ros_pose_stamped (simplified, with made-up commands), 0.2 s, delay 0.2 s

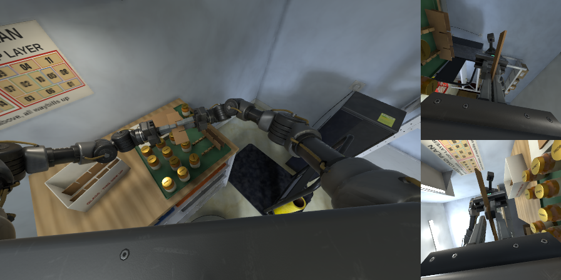R 546 94 248, -31 95 0, 0 0 -100, 22. L 540 124 248, 28 -96 0, 0 0 100, 2. Base. Head -5 55. Camera 122 -6 728, 57 -5 -82, -8 -100 0
right_pose: {position: {x: 0.5465, y: 0.0941, z: 0.2480}, orientation: {x: -0.699, y: -0.111, z: 0.110, w: 0.698}}
right_gripper: {position: 0.0219}
left_pose: {position: {x: 0.5398, y: 0.1242, z: 0.2482}, orientation: {x: 0.701, y: 0.100, z: 0.103, w: 0.698}}
left_gripper: {position: 0.0022}
base: {forward: 0.0000, left: 0.0000, turn_left: 0.000}
head: {pan: -0.081, tilt: 0.959}

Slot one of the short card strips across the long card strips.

right_pose: {position: {x: 0.5537, y: 0.0711, z: 0.2470}, orientation: {x: -0.704, y: -0.113, z: 0.108, w: 0.693}}
left_pose: {position: {x: 0.5319, y: 0.1507, z: 0.2474}, orientation: {x: 0.705, y: 0.104, z: 0.102, w: 0.694}}
left_gripper: {position: 0.0002}
base: {forward: 0.0001, left: 0.0000, turn_left: 0.000}
